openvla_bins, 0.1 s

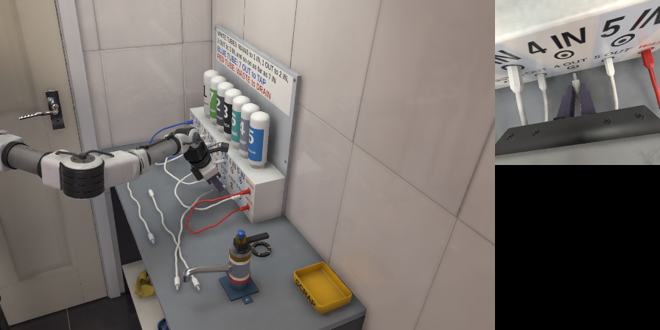R -95 70 1411, 38 66 65, 44 49 -75, 12. Base. Camera 856, 5 -85 -52

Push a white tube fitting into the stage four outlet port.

129 128 129 128 128 128 0 128 128 128
